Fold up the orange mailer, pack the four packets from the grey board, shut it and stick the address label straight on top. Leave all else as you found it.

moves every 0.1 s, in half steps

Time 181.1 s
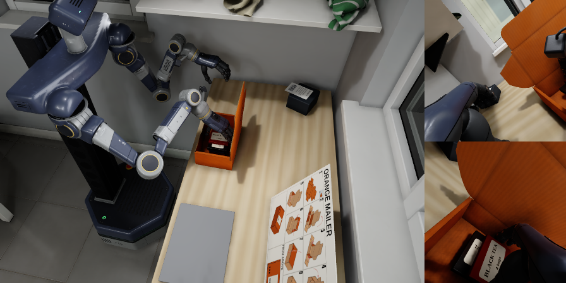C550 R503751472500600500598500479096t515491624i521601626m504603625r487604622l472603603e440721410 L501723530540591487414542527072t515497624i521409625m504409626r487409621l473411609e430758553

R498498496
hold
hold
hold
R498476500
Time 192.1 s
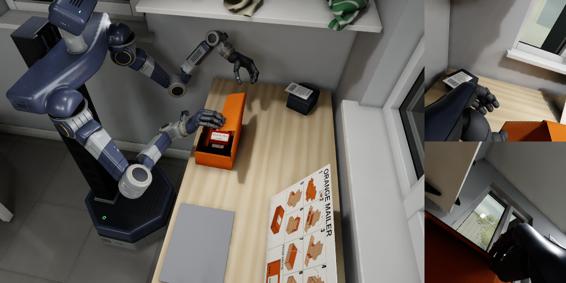C550 R504714456597510478510400498003t516542623i521560626m504560625r488559622l473558609e430720393 L532714516511559420401500487041t515481624i521425625m504425625r487424621l472422609e451745547

R492484500504500512500t500499500i500500499m500501500r500501500l500501500
R492482500502500512500t500496500i500503499m500504499r500504500l500504500
R494482500502502512500t500489501i500508499m500508499r500508500l500508500
R496480500502500512500t500491501i500506500m500506500r500506500l500506500
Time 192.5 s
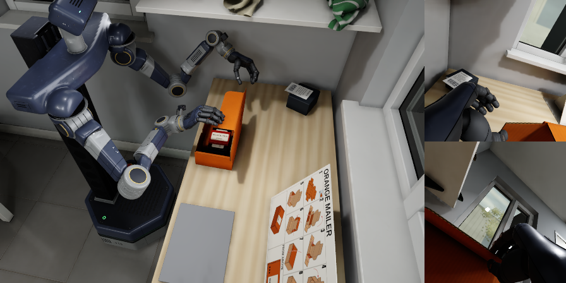C550 R503710456596520478519402496011t516538623i521564625m504564625r488563622l473562609e430719392 L532714516511559420401500487041t515481624i521425625m504425625r487424621l472422609e451744547

R496480500504500514500t500488501i500510500m500507500r500508499l500508500
R494478500504500514500t499491501i500508500m500504501r500507499l500506500
R492476500502500514500t500491500i500506500m500505500r500509499l500507500e506484498
R488472502502500514500t500494500i500501500m500504500r500505500l500506500
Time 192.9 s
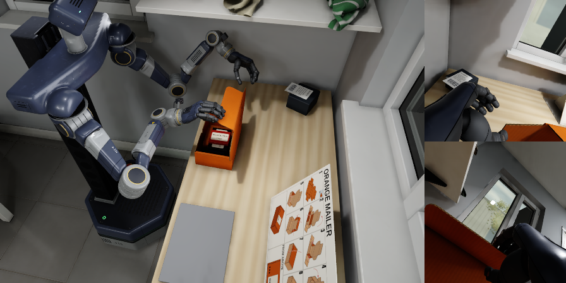C550 R502706456593531479530405494032t515526624i521574625m504571625r487573621l473571609e430717391 L532714516511559420401500487041t515481624i521425625m504425625r487424621l472422609e451745547

R468460508504500514500t500494500i500500501m500505500l500506500
R452450508506500516500t500494500i500501500m500504500r500501501l500505500
R454460494510500518500i500502500m500501500
R464476476516500518500i500502500m501500500r500501500l500502500e490498488
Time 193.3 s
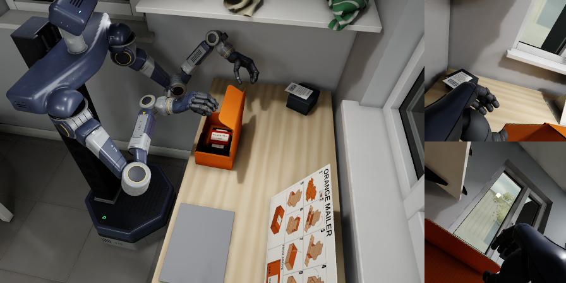C550 R494698457588543481542410489041t515519624i521575625m504576625r487576622l473577609e432715392 L532713516511559420401500487041t515481624i521425625m504425625r487424621l472422609e451745547

R476492458524500520500e474508474
R486504444528500520500t500499500i500501500m500501500r500501500l500502500e458520466
R488510440530500520500e450528464
R488510440530500520500t500498500i500501500r500501500e446528466
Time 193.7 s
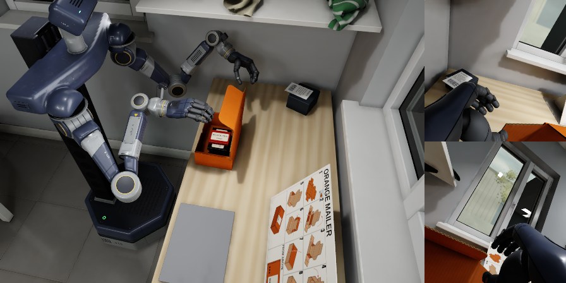C550 R490699446580560492555422472044t515518624i521576625m504576625r487577622l473579609e424719385 L532714516511559420401500487041t515481624i521425625m504425625r487424621l472422609e451745547

R490510440530500520500m500501500e444526470
R490510442530500520500i500501500m500501500r500501500l500501500e446524474
R490510442530500520500i500501500e446524478
R496510446530500520500e452522482
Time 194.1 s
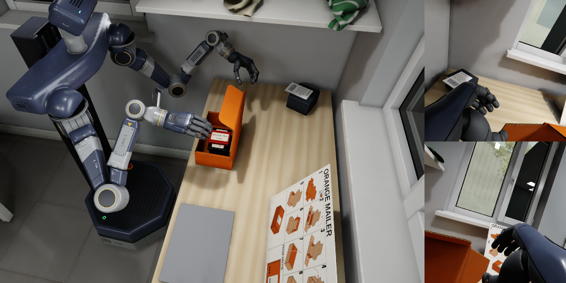C550 R488702434570571508566440455046t515516624i521577625m504577625r487578622l472580609e411724379 L532714516511559420401500487041t515481624i521425625m504425625r487424621l472422609e451744547

R514514456530496516500e460524492
R532516468532492512500t500501500i500499500r500499500l500499500e468526500
R538518472534492512500m500499500e478522504
R538518474534492510500m501500500e484518506
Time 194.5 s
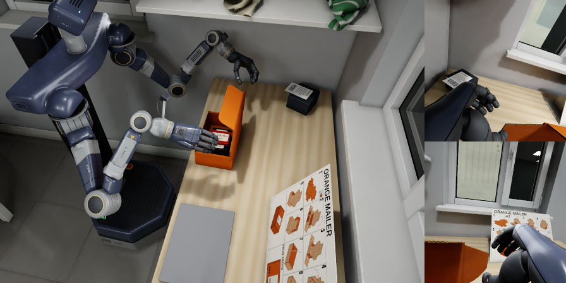C550 R493706426560574530575461446045t515517624i521577625m504577625r487577622l472579609e404729379 L532713516511559420401500487041t515481624i521425625m504425625r487424621l472422609e451744547

R540518472532492510500t500505500i500498500m500498500
R540518472532492510500t500500501i500499500m500500501r500499500l500499500
R538520474534492510500t500504500i500497500m500499500
R538520474534492510500t500499500i500499500r500499500l500499500
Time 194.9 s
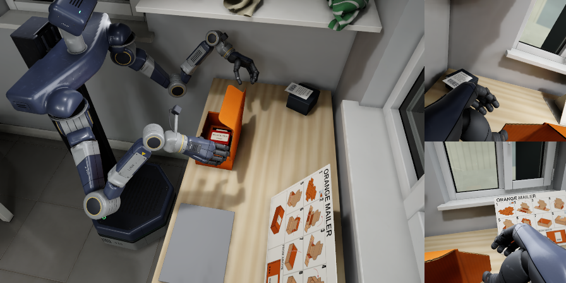C550 R502710421551568552581482444042t515519624i521575625m504577626r487577622l472579609e402733380 L532714516511559420401500487041t515481624i521425625m504425625r487424621l472422609e451745547

R540518474532492510500m500498500
R536518476530494510500i500501500m500499500
R520510486518496506500
R506502496
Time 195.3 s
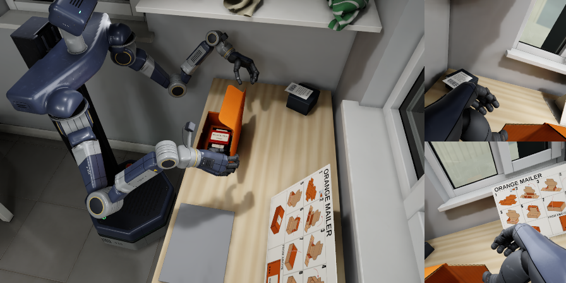C550 R510713416544559568584499446042t515518624i521575625m504575625r487576622l472578609e404733381 L532714516511559420401500487041t515481624i521425625m504425625r487424621l472422609e451745547

R498498500
hold
hold
hold
R498500502
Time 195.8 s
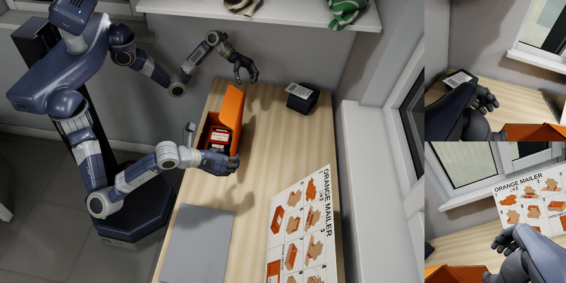C550 R510713416544559568584499446042t515518624i521575625m504575625r487576622l472578609e404733382 L532714516511559420401500487041t515481624i521425625m504425625r487424621l472422609e451745547

R498500504 L500498502
hold
hold
R498500500
hold
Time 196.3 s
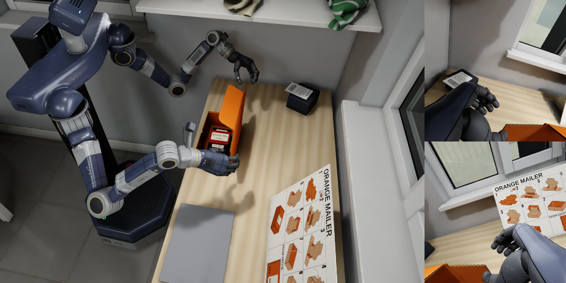C550 R510714417544559568584499446042t515518624i521575625m504575625r487576622l472578609e404733382 L532713516511559420401500487041t515481624i521425625m504425625r487424621l472422609e451744547

R500504508t500502500i500499500m500499500r500497500l500497500 L496504494t500497500r500503500l500503500
R502512520t501509499i500495499m500497499e502502504 L492512482t501490499i500504500m500502500
R504518530t500504500i500495500m500495500r500495500l500495500 L490520474t500496500m500505500r500504500l500504500
R506520532t500501500i500499500m500499500 L492522470t500498500i500504500r500503500l500503500
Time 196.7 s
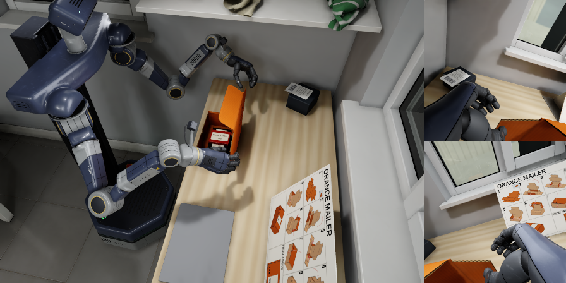C550 R511717421544559568584499446032t516524624i521571625m504572625r487572622l472574609e404734383 L531717512511559420401500487032t515475624i521429625m504428625r487428621l472426609e449746546

R506522534t500505499i500497500m500498500r500495500l500495500 L492522468t500497500m500501500r500504500l500504500
R506520532t500499500i501500500r500497500 L492520468t500499500i500502500m500502500
R502514524t500508499i500495499m500497499 L492516476t500496499i500502500
R500506512t499499501i500498500m500497500 Lt501488497i500507499m500505499l500501500
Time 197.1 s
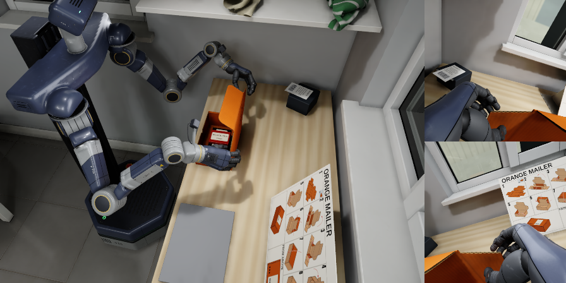C550 R512721427544559568584499446028t515527623i521569625m504570625r487569622l472570609e406737386 L530721506511559420401500487027t515473624i521431625m504430625r487431621l472429609e445749543

Rt500504500i500498500m500499500 Lt500499500i501500500m501500500
Rt501511497i500494499m500497499 Lt500493499i500504500m500502500
Rt500499500i500500501m500499500r500497500l500498500 Lt499504502i500501501m500502501r500503500l500503500
Rt500503500i500498500m500499500 Lt500499500i500502500m500501500
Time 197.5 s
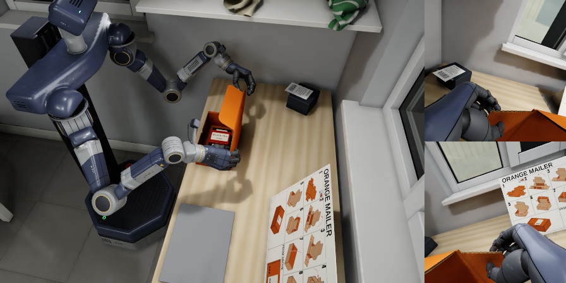C550 R512721427544559568584499446020t516531623i521566625m504568624r487567622l472569609e406737386 L530721506511559420401500487020t515468624i521435625m504433625r487432621l472431609e445750543

Rt499495502i500500501m500499501 Lt501491498i500506499m500504499
Rt500502500i500498499m500500501 Lt500503501i500500501m500502500
Rt501511497i500493498m500497499 Li500499500
Rt500501500i500499500m500499500
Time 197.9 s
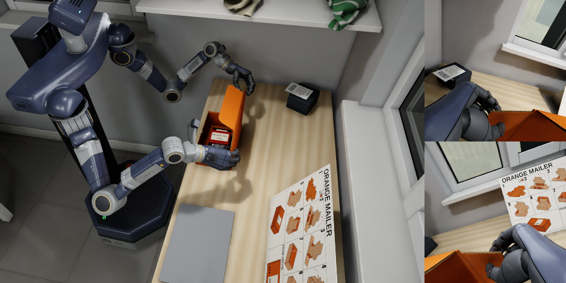C550 R512721427544559568584499446014t516535622i521562624m504566625r488566622l472568609e406737386 L530721506511559420401500487020t515470624i521436625m504435625r488434621l472432609e445750543

Rt500504499i500498500m500498499r500497500l500497500 Lt500501500i500502499r500503500l500503500
Rt499494502i500504501m500501501 Lt500493498i500505499m500501499
Rt500504499i500498500m500499500r500498500 Lt500496499i499500500m500501500
Rt500497502i500500501m500498501 Lt501490497i500502499m500503499
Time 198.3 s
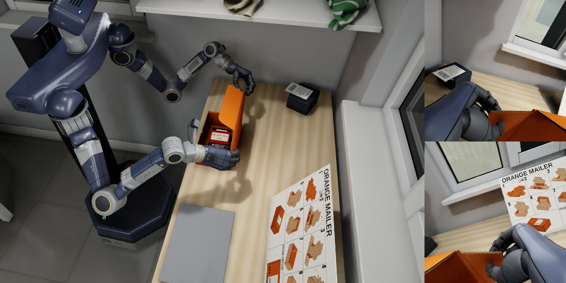C550 R512721427544559568584499446015t515534623i521563625m504566625r488563622l472566609e406737386 L530721506511559420401500487014t515466623i521438625m504436625r488437621l472435609e445750543

Rt500502500i500499500m500499500 Lt501486496i500505499m500504499
Rt501510497i500495498m500497499 Lt502484495i500507498m500504499
Rt500498500i500501500m500498500 Lt501489496m500503499
Ri500501501 Lt500499500i499500500m500501500l501505500
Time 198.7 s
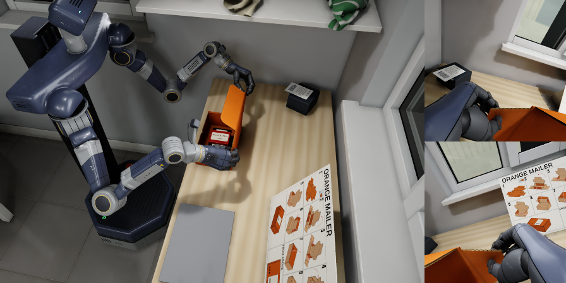C550 R512721427544559568584499446009t516537623i521561624m504563625r487563622l472565609e406737386 L530721506511559420401500487001t516456621i521442623m504439624r487436622l472435609e445750543

Rt499493502i500504501m500501500r500497500l501497500 Lt500496499i500502500m500503500r500502499
Rt500503500i500499500m500500499 Lt501491497i500505499m500504499r500503499
Rt501513496i499494498m500498499 Lt501490496
Rt502521493i499490497m500495499l500499500 Li500505498m500504498r500502500l500502500
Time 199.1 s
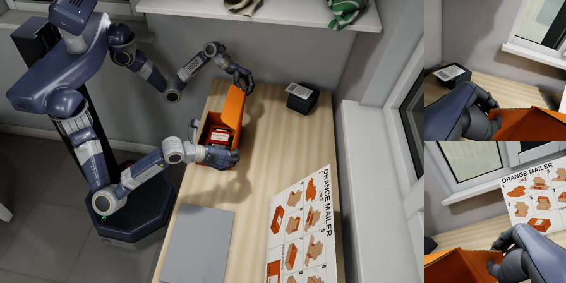C550 R512721427544559568584499446005t516540622i521559624m504562624r487561622l473563609e406737386 L530721506511559420401500487000t516456621i521443624m504440624r487437621l473440609e445750543

Rt502518493i499491497m500495499r500496499 Lt501493498i500504499m500504499
Ri500494498m500496499l500497500 Lt501495498i500503499m500503499
Ri500493498 Lt501490496i500506498m500504499r500502499
Rm500497499r501495498l500497500 Lt501488495
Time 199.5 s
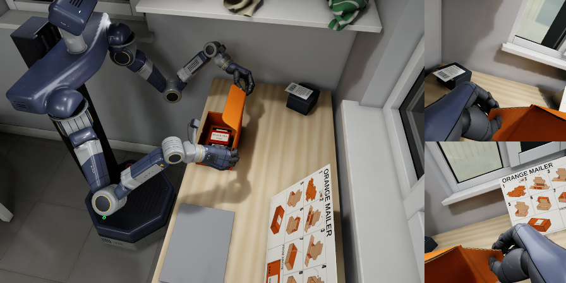C550 R512721427544559568584499446000t516544621i521557624m504559624r487561622l473560609e406737386 L530721506511559420401500487000t516456621i521443624m504441624r487438621l473441609e445750543

Rt502512495l500498500 Lt501487494i499508497m500505498l500501500
Ri500492497m500497499
Rt501513495m500497499r500497499l500499500 Lm500506498
Rl500499500 Lt501488495l500501500
Rm500496499 Lm501506498
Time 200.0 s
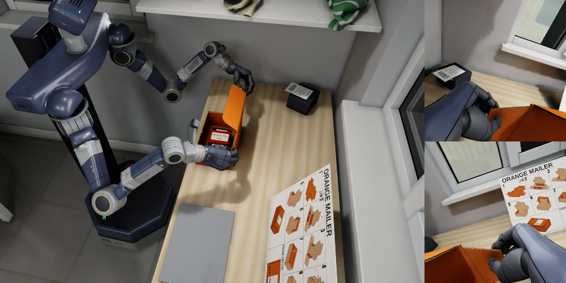C550 R512721427544559568584499446000t516544622i521556624m504559624r487561622l472558609e406737386 L530721506511559420401501487000t516456621i520443624m503441625r487438621l473443609e445750543

Rt501514494l500499500
hold
Ri499491497
Rt502514494
R490500504500508502500 L490500500500492500500
R476502512500520502500 L474500500500478500500
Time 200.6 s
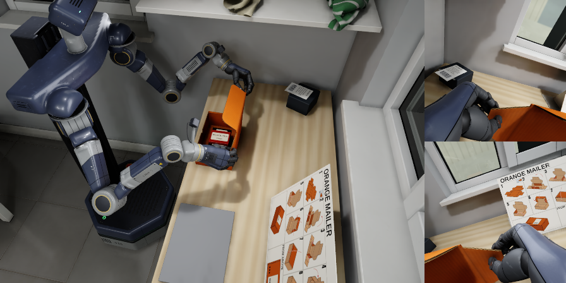C550 R511721428547559566582499442000t516544622i520556624m504559624r487561622l472557609e406738386 L529721506515559420402501482000t516456621i520443624m504441625r487438621l473443609e444750543

R466502518500530500500 L462500498500470500500
R466502524502532500500e500522520 L460502492500468500500
R470502530502532500500e510516522 L460502486500468500500
R472504536500532498500e518516530 L460502478498468500500
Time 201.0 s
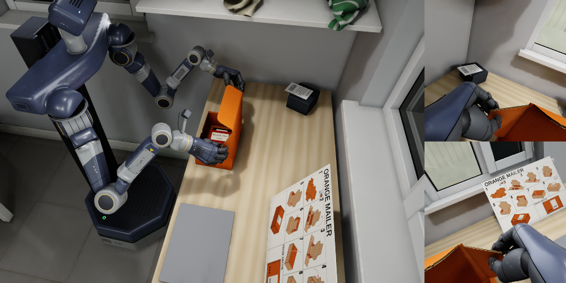C550 R505721431562558552565499424000t516544622i520557624m504559624r487561622l472557609e405742391 L521721506535559427409501458000t515455621i520443624m504441625r487438621l473443609e436756539

R474506542500532498500e524514536 L460504472498470498500
R476506546500532498500e532510538 L460506468498470496500
R480510548500532496500i500488496m500496499r500498500l500499500e536508540 L464510464498470496500t501487495i500510497
R484512548500530494500 L468512462498470496500
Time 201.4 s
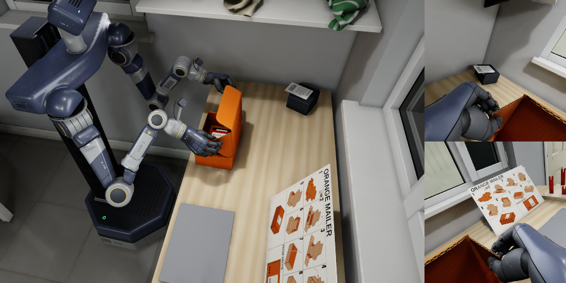C550 R500722439576556534543497410000t517544622i521558625m504557624r487558621l472557609e411745399 L514722501554556437423503436000t517456622i521442624m504443624r487439620l473443609e427760535

R484518542500526494500 L470516466496474494500
R480524534500518492500t499515493m500499499r500498500 L470522474496484492500
R476530528498508488500 L470530484496492490500
R476534522498500488500 L470534490496498488500t499485492m500502499
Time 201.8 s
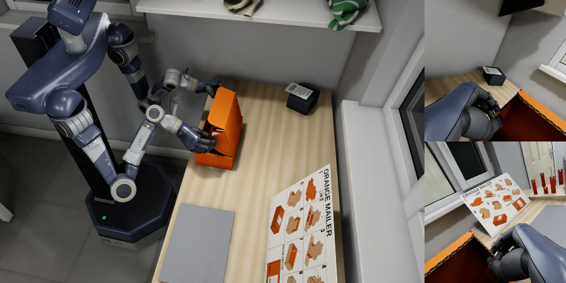C550 R496726443584549523530493405000t518543622i521559625m504556623r487556621l472556609e411749405 L508726498566549443432507427000t517457623i521441625m505444624r487439620l473443609e416763535

R476538518498496488500t497515493i499488495r500498499e446530504 L474538494498502488500
R478542516496496488500 L476540496498504488500
R480544514496496490500 L478542496498504488500
R482546512498496490500 L480542496496502486500
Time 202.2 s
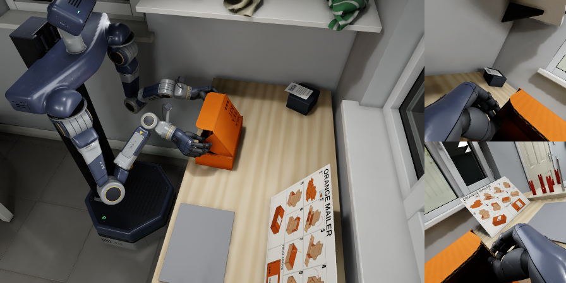C550 R490733445589540522529487405000t517544622i521560625m504557624r487554620l472556609e398756407 L503733499571540443434513426000t517457622i521441625m504444624r487439620l473443609e399765541

R488536512498496492500 L486534494496502490500
R496520508m501499500 L494520494m500501500
R502510506
L500506492502504502500
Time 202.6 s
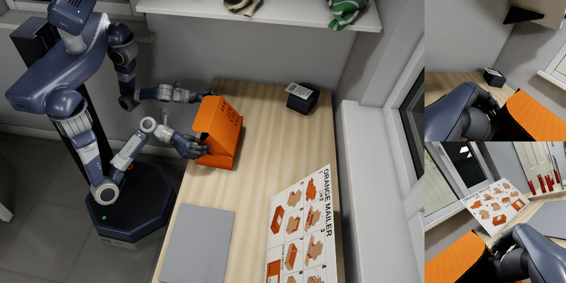C550 R489736445590537521529485405000t517544622i521560625m505558624r487554620l472556609e391758408 L501736499573537442434514426000t517457622i521441625m504444624r487439620l473443609e391765543

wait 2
Rt498512495i499488496m500500501r500501501 Lt498488495i499509497m499500500
Rt497509496i499489497 Lt498490496i500508497m500499500
Rt499505498i500494499 Lt498492497i500507498
Rt501500500i501500500m500500499r500499499 Lt498493497i500507498r500499501
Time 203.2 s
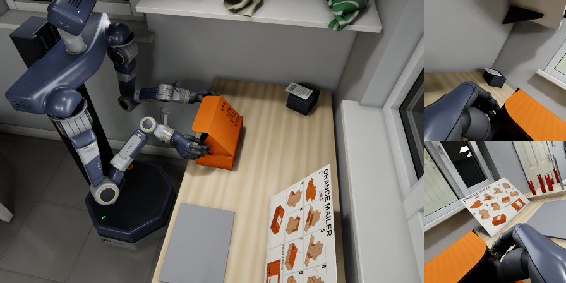C550 R489736446590537522529485405001t516543622i521561625m505558625r487555621l472556609e391758408 L501736499572537442434514426001t516458622i521440625m504443624r487439620l473443609e391765543

Rt501499500i500501500m500501499r500500499l500501500 Lt498494498i500506499m500501500
Rt500498500i500502500m500502499r500502499l500503500 L500502494t498495498
R500502504500498500500m500503500r500503500 Lr500501500
Rm500501500 Lt498495498i499506498
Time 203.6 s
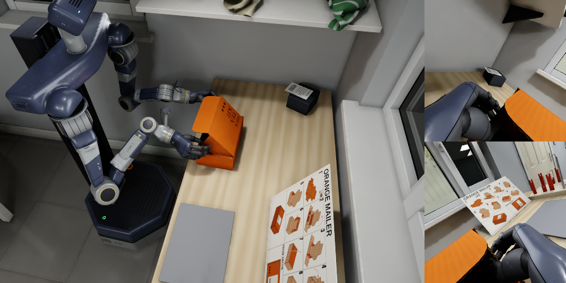C550 R489736446590538522530486406006t517541622i521564625m505560624r487556620l472559609e391758408 L501736499572538442434514427001t516458623i521440625m504443624r487438621l473443609e391765543

Rt500499500i500500499l500501500
Lt498496498
R490496504t500498500i500502499m500502500r500502500l500503500 Li500505499
R474486506t500498500l500502500e494500500
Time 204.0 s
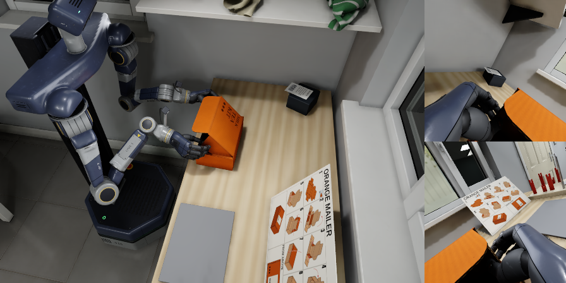C550 R488736447590538523530486406009t517540622i521567625m505562624r487558620l472561609e390758408 L502736499572538442433514427002t516459622i521440625m504443624r487439621l473443609e391765543

R462478506t499491501i500504500m500505500r500508501l500508500e490500498
R458478500t499490501i500503500m500505500r500508501l500508500e484500496
R462480488t499488502i500506501m500507501r500509501l500509500e480498488
R470484472t499492501i500502500m499504501r500506501e478492474
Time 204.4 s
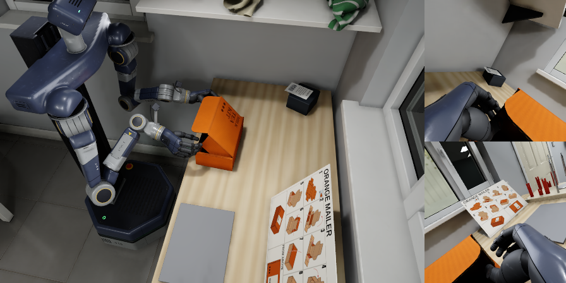C550 R480731445590538523530486406026t516529624i521572625m505568625r487567621l472570609e387758407 L501736499572538442433514427002t516459622i521440625m504443624r487439621l473443609e391765543

R480488464498496504500t499492501i500502501m499504501r500506500l500505500e480484458
R490488466494486508500i500499500r500504500e484474446
R498488470490478512500t500495500i500501500m500504500r500504500l500504500
R502490472488474516500
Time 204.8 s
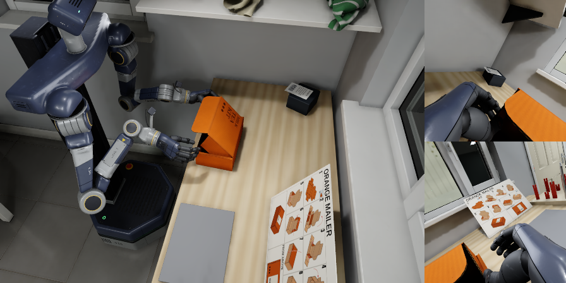C550 R478729438583546531543483411035t515522624i521572625m504572625r487572622l472574609e383753396 L501736499572538442433514427002t516459622i521440625m504443624r487439621l473443609e391765543

R504490472486474516500t500496500i500503500m500504500r500504500l500504500
R504488472486472516500
R504488474486472518500t500496500i500504500m500504500r500504500l500504500
R504488474486472518500e492428434
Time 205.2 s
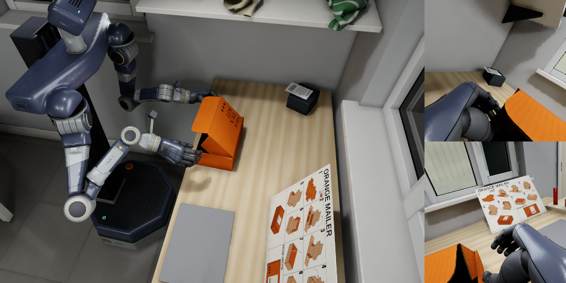C550 R479728432568560542563481424043t515518624i521576625m504576625r487576622l472578609e381741382 L501736499572538442433514427002t516459622i521440625m504443624r487439621l473443609e391765543

R506484480486474518500t500495500i500505500m500504500r500504500l500504500e502422436
R508476492486476518500m500503500e526414446
R512468504484478520500t500495500i500505500m500505500r500505500l501505500e548410454
R516460512482480520500e562406464
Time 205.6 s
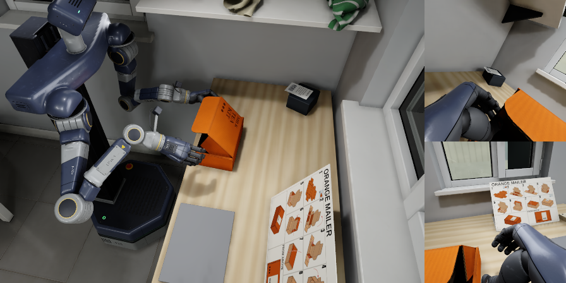C550 R481722431551574544578483439052t515513624i521581625m504581625r487581622l472583609e386722369 L501736498572538442433514427002t516459622i521440625m504443624r487439621l473443609e391765543

R516456516482480520500t500495500i500505500m500505500r500505500l501505500
R516456518482480522500l500503500
R516456518482480522500t500494500i500505500m500505500r500505500l500504500
R516456516482480520500r500504500
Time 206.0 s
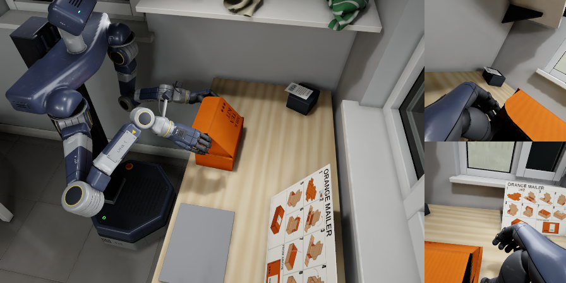C550 R484713434531587539588489454063t515508624i521586625m504586625r487586622l473589609e400702366 L501736498572538442433514427002t516459622i521440625m504443624r487439621l473443609e391765543

R518464526482480520500t500494500i500505500m500506500r500506500l500505499e558428514
R524478546482480522500r500504500l500503499e574428530 Le500500500
R530488560482482524500t500495500i500505500m500505500r500505500l500504498
R532494568482484524500l500503499
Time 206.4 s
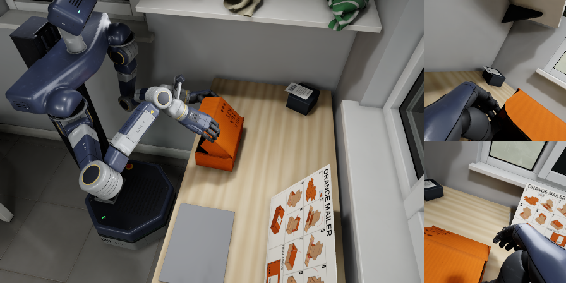C550 R489709444509595530595501469074t515502624i521591625m504591625r487592622l473593608e416687373 L501736498572538442433514427002t516459622i521441625m504444624r487439621l473443609e391765543

R532498570482484522500t500495500i500505500m500505500r500505500l500505498
R534498570480482522500e578456578
R530502564484484526500i500503500e568464580
R526508552490490528500e556480574
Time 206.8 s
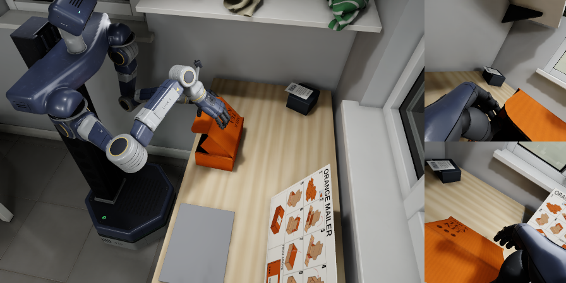C550 R496709459486598517596517480082t515498624i522595625m504595625r487596622l473596607e434677390 L501736498572538441433514427002t516459622i521441625m504444624r487439621l473443609e391765543

R522514542494496530500e548492570
R520518536496498532500e542498570
R518520534498498534500e536502570
R518520534498498534500
